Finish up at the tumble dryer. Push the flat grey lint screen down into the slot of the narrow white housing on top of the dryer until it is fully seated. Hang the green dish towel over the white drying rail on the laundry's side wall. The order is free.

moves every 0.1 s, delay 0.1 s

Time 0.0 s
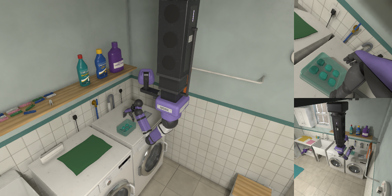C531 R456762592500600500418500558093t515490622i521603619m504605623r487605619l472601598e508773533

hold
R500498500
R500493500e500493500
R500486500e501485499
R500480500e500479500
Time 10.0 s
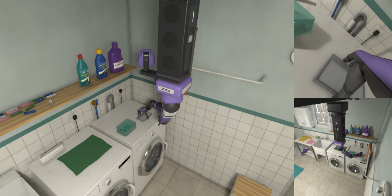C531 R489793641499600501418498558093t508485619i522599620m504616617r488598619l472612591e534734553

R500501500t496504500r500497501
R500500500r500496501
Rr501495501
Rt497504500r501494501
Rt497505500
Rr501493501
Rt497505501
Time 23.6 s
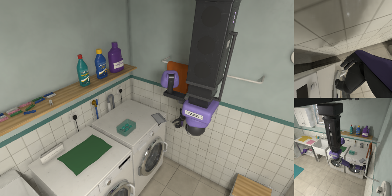C531 R575815637421557523561576523041t515520622i521575623m504575623r488576620l472578607e592745539

R480483487494506526500
R480477488494506526500
R479473487493505525500
R479472486492504524500
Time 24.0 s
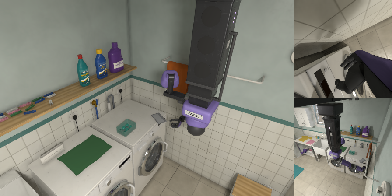C531 R566807632408527529531594512041t515520622i521575623m504575623r488576620l472578607e599739542

R483474489493503520500
R489481491495502515500
R494489495497501508500
R498496498499500503500
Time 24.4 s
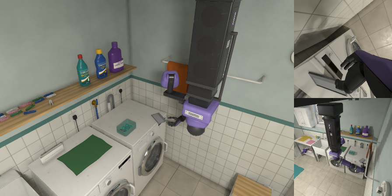C531 R559796628406502533503600501041t515520622i521575623m504575623r488576620l472578607e602734544

hold
hold
hold
hold
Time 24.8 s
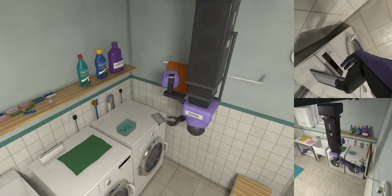C531 R558795627406500533500600500041t515520622i521575623m504575623r488576620l472578607e602734545

R499500500
R499500501
hold
hold
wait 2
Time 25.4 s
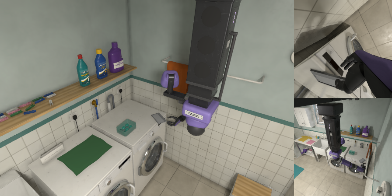C531 R558795628406500533500600500041t515520622i521575623m504575623r488576620l472578607e602733545

R496500500
R492500501
R487500503
R485499505
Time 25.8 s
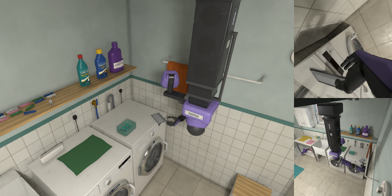C531 R556795628405500533500600500041t515520622i521575623m504575623r488576620l472578607e601734545

R484500504
R484500504
R485500505
R486500505
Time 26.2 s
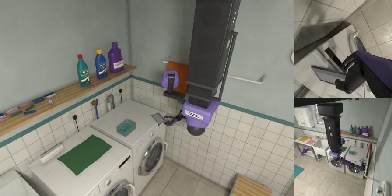C531 R549794630406500533500600500041t515520622i521575623m504575623r488576620l472578607e597735546

R489500504
R493500503
R496500501
hold
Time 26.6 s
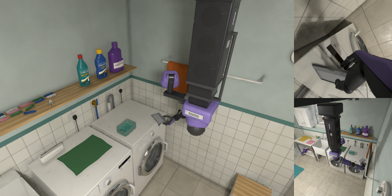C531 R545794631405500533500600500041t515520622i521575623m504575623r488576620l472578607e594733548

hold
hold
Rt500504500i500494500m500496500r500495500l500495501
Rt500505500i500493500r500494500
Rt500505500i500493500m500496500r500494500l500495500
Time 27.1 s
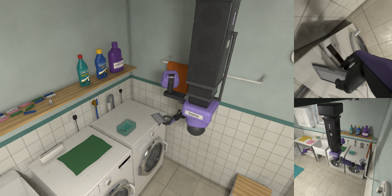C531 R544795631405500533500600500036t515522622i521572623m504573623r488573620l472575608e594733547

Rt500504500i500493500m500496500r500494500l500497500
Rt500504500i500493499m500496500r500494500l500496500
Rt500504500i500493499m500496500r500494500l500494500
Rt500504500i500495499m500496500r500494500
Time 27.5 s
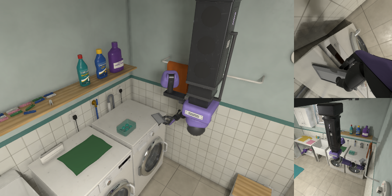C531 R544795631405500533500600500024t515527622i521563623m504568623r488565620l472569608e594733547

Rt500505500m500496500r500494500l500495500
Rt500505500m500496500r500494500l500495500
Rt500505500m500496500r500494500l500495500
Rt500505500m500496500r500494499l500495500
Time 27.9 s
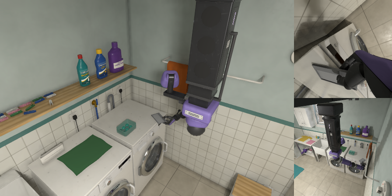C531 R544795631405500533500600500014t515532622i521559622m504563623r488558620l472562608e594733547

Rt499505500m500496500r500495499l500495500
Rt499505500m500496500l500495499
Rt500500499m500496500r500499500l500495499
Rt500500499i500505501m500495500
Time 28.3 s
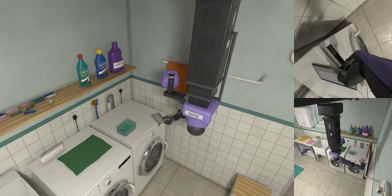C531 R545794631405500533500600500007t515536623i521559622m504558623r487554620l472556607e594733547

Rm500495500l501500500
Rt500506498i500502500m500500499r500502500l501503501
Rt502514495i500496499m500499498
Rt502520492i499491498m500497497
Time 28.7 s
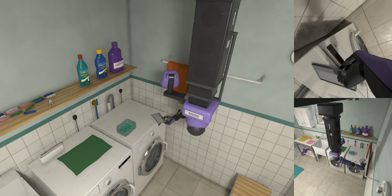C531 R544795631405500533500600500008t515536622i521563622m504556623r487554620l473556607e594734547

Rt502519492i499492498m500494497r500499499
Rt502517493m501493497r501497498l500498500
Ri500496499m501492497r501496498
hold
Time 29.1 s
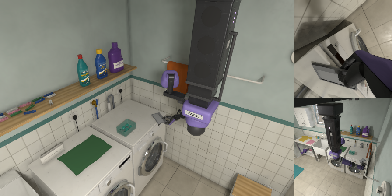C531 R544794632405500533500600500004t515539621i520557621m504557623r488555619l472557608e594734547

Rm500493497r500498499
hold
hold
R500496500e500497499
R500489500e500490499
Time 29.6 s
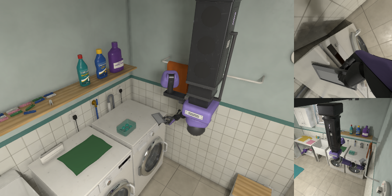C531 R545794632406500533500600500003t515539621i521557622m504557623r488555619l472557607e594734547

R500481500e500486498
R500476500t501514494i500493498r500501500l500501500e499486496
R500477499e499486497
R500481499e500482499
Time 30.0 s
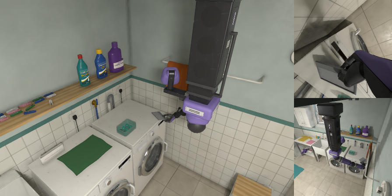C531 R545786632406500533500600500003t516540621i521560622m504557623r488554618l473556607e594729546

R499483499e500480500
R499480500e500480500
R500480500e500481499
R500481500e500481500
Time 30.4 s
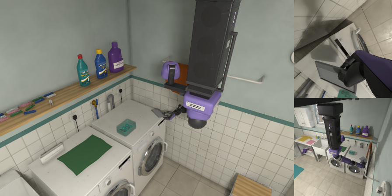C531 R544777631406500533500600500003t516540621i521560622m504557623r488555618l473557607e594721546

R500482500e500481500
R500483500t499513495m501492497l500499500e500480500
R500488500e501475503
Re500484503
